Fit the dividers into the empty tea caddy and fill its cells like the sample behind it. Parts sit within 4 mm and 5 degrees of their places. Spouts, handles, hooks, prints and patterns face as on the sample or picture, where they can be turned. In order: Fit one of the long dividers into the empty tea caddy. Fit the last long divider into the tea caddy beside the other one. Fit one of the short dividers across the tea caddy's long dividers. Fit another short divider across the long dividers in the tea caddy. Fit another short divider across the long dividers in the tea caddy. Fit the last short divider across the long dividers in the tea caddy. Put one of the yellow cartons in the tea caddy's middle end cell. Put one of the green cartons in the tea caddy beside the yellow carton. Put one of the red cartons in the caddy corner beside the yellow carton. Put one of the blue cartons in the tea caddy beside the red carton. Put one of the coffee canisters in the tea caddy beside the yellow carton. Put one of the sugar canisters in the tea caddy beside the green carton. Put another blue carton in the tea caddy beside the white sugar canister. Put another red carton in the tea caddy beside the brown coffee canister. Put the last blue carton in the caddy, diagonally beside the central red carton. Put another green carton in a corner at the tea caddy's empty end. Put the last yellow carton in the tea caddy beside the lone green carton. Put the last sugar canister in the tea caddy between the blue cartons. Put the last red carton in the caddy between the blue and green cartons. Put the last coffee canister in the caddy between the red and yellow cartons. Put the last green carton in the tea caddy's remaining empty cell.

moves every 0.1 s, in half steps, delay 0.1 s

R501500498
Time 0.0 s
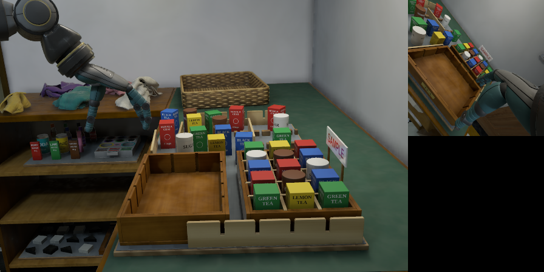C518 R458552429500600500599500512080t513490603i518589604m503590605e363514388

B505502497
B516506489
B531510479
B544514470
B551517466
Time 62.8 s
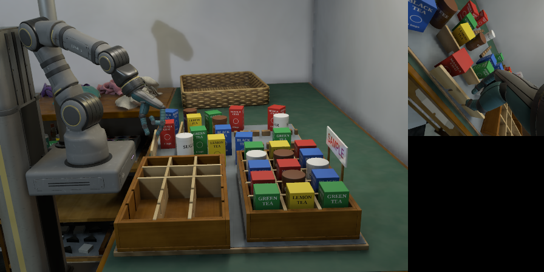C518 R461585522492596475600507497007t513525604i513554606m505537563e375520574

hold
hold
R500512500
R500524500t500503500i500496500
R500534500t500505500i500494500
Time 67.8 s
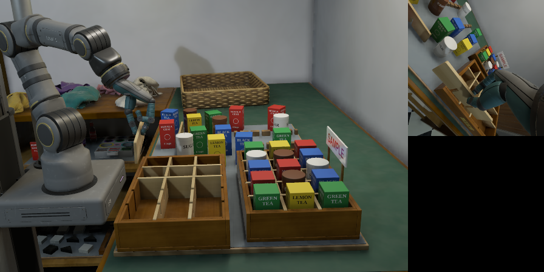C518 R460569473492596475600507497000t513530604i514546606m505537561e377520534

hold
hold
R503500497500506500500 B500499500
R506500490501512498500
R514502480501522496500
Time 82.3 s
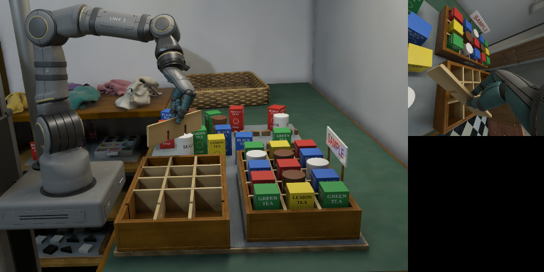C518 R481566478471595485560506420000t512528605i514543605m506537560e401514524

R502514372490546492500
R502514372492546493500
R504514373492546493500
R504516373491546495500
R504516373491546495500
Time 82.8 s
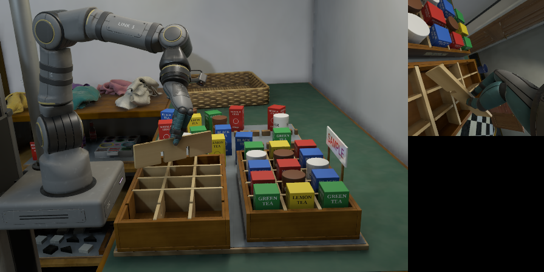C518 R481569451472595490529498404000t512528605i514543605m506537560e412515509

R504518377491546495500e553540411
R503520386493542495500
R502520411494534498500
R502518439494522498500
R501512468
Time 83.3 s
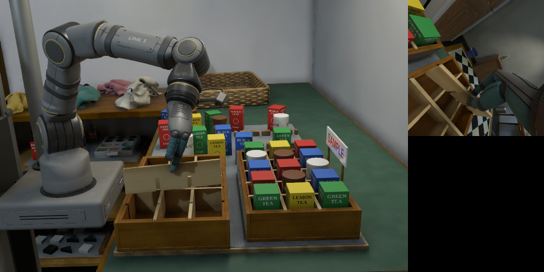C518 R482573426472596495497493400000t512528605i514543605m506537560e423523490

R501506487498504499500
hold
hold
hold
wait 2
R499500502
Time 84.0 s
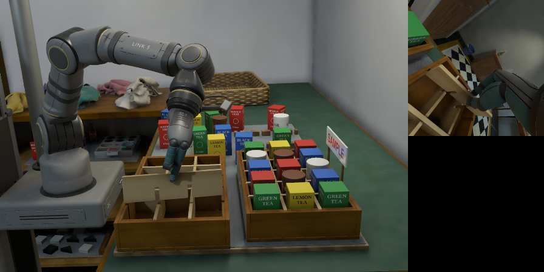C518 R482575422472596494492492401000t512528605i514543605m506537560e425525488

hold
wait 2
R501500498503504499500
R501502498504510500500
R502504494509516499500
R502504494509518499500
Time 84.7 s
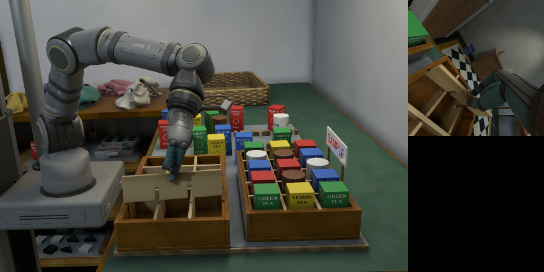C518 R481575422473596496490493401000t512528605i514543605m506537560e425526487

R502504494509518499500
R501504496509516499500
R501506496
R501510498
R500512500
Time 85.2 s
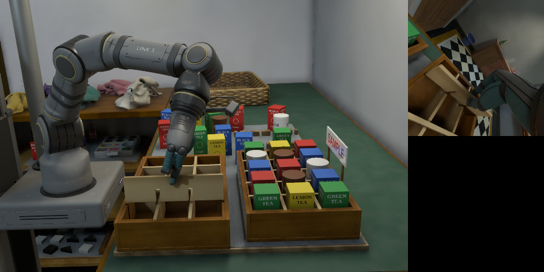C518 R482576421473596506478499403000t512528605i514543605m506537560e429530484

R500514500
R500510500
hold
hold
hold
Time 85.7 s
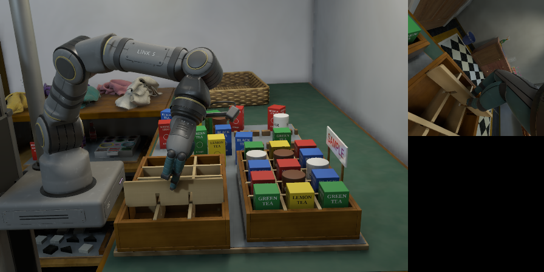C518 R482578421473596506477500403000t512528605i514543605m506537560e429530484

R503508503485500501500
R502516507470500501500
R502520511457500501500
R502522511457500501500
R501524509468500499500
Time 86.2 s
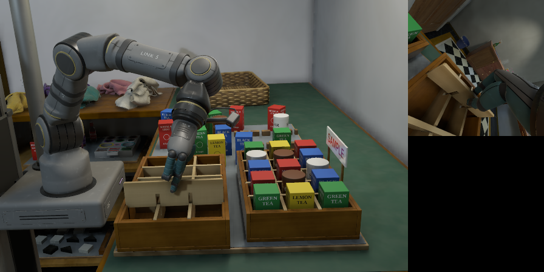C518 R482580421473596493477486404000t511528605i514543605m506537560e429528487

R502526505
R502532501
R502536501t502503500
R503542499t501501500
R500548500t500499500i500501500e506510485
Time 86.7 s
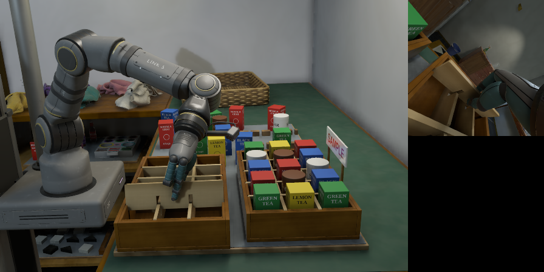C518 R482584422473594479477473407000t511528605i514543605m506537558e429527489

R502556501t500499500i500502501
R502564501t500498500i500503501
R502572501t500498499i499505501
R506504496500500500500t500501500m500497506
Rt501503499i499500500m500497507
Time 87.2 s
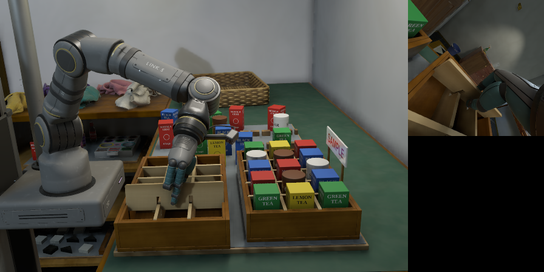C518 R482586421474594479476473407003t511525605i515544606m506539554e429527488

Rt500503500i500499500m500497508
Rt500504499i500501500
R503508499i500501500
Rt501504499m500500506
R501508498t501505500
